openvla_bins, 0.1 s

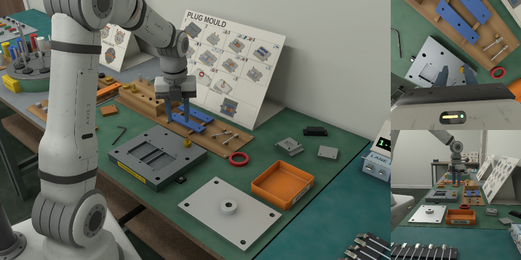R -49 -38 1171, 4 83 56, 100 -4 -2, 37. Camera 729, -4 -83 -56

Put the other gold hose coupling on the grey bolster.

118 118 142 126 98 107 87
